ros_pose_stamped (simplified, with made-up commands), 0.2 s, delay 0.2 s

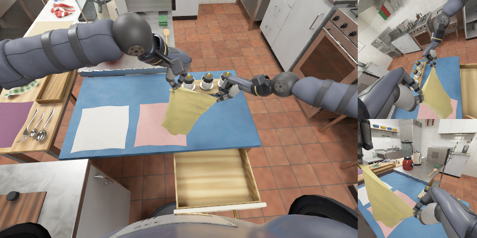R 515 -191 1105, -9 58 -81, 96 27 8, 0, tips 11 42 124, 17 50 125, 6 45 63, -10 43 56, -22 41 51. L 483 -38 1230, 0 -1 -100, -64 77 -1, 0, tips 14 -32 124, 18 -45 123, 6 -45 63, -10 -43 56, -22 -41 51. Base. Head -5 58. Camera 119 -6 1610, 53 -5 -85, -9 -100 0
right_pose: {position: {x: 0.5149, y: -0.1907, z: 1.1048}, orientation: {x: -0.564, y: -0.767, z: -0.215, w: 0.218}}
right_gripper: {position: 0.0000}
right_thumb: {thumb_x: 0.0109, thumb_y: 0.0420, thumb_z: 0.1238}
right_index: {index_x: 0.0172, index_y: 0.0500, index_z: 0.1253}
right_middle: {middle_x: 0.0062, middle_y: 0.0447, middle_z: 0.0625}
right_ring: {ring_x: -0.0101, ring_y: 0.0427, ring_z: 0.0556}
right_little: {little_x: -0.0218, little_y: 0.0414, little_z: 0.0508}
left_pose: {position: {x: 0.4834, y: -0.0378, z: 1.2299}, orientation: {x: -0.341, y: 0.940, z: -0.004, w: 0.000}}
left_gripper: {position: 0.0000}
left_thumb: {thumb_x: 0.0142, thumb_y: -0.0317, thumb_z: 0.1238}
left_index: {index_x: 0.0177, index_y: -0.0449, index_z: 0.1235}
left_middle: {middle_x: 0.0061, middle_y: -0.0449, middle_z: 0.0629}
left_ring: {ring_x: -0.0099, ring_y: -0.0432, ring_z: 0.0560}
left_little: {little_x: -0.0218, little_y: -0.0414, little_z: 0.0510}
base: {forward: 0.0000, left: 0.0000, turn_left: 0.000}
head: {pan: -0.088, tilt: 1.011}

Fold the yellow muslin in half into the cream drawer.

right_pose: {position: {x: 0.5059, y: -0.2141, z: 1.1175}, orientation: {x: -0.549, y: -0.811, z: -0.138, w: 0.152}}
right_thumb: {thumb_x: 0.0187, thumb_y: 0.0702, thumb_z: 0.1103}
right_index: {index_x: 0.0225, index_y: 0.0216, index_z: 0.1096}
right_middle: {middle_x: 0.0062, middle_y: 0.0447, middle_z: 0.0629}
right_ring: {ring_x: -0.0102, ring_y: 0.0428, ring_z: 0.0556}
right_little: {little_x: -0.0213, little_y: 0.0412, little_z: 0.0511}
left_pose: {position: {x: 0.4840, y: -0.0364, z: 1.2019}, orientation: {x: -0.352, y: 0.936, z: -0.003, w: -0.001}}
left_thumb: {thumb_x: 0.0181, thumb_y: -0.0596, thumb_z: 0.1128}
left_index: {index_x: 0.0230, index_y: -0.0201, index_z: 0.1088}
left_middle: {middle_x: 0.0061, middle_y: -0.0449, middle_z: 0.0628}
left_ring: {ring_x: -0.0100, ring_y: -0.0435, ring_z: 0.0558}
left_little: {little_x: -0.0214, little_y: -0.0413, little_z: 0.0514}
